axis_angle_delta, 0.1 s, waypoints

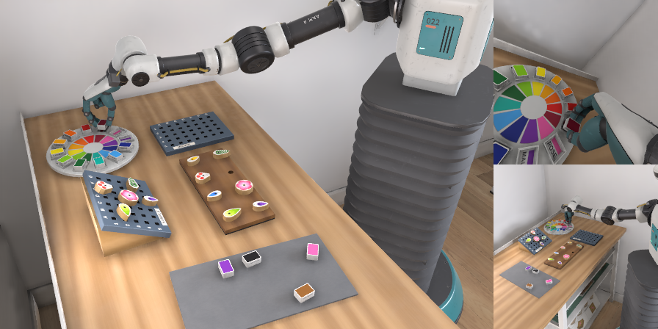R 463 -769 41, 0 0 -100, 42 -91 0, 18, tips 15 31 124, 24 64 125, 6 64 125, -10 43 56, -22 42 51. Base. Camera 1245 121 703, -71 -39 -58, -49 87 1

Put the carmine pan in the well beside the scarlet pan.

position: 0.0 -0.1 -0.6; gripper: 0.4; thumb: 0.1 0.9 -0.2; index: -0.1 -0.4 -0.1; middle: 0.0 -0.4 -0.1; ring: 0.0 0.0 0.0; little: 0.1 0.0 0.0
base: 0.0 0.0 0.0
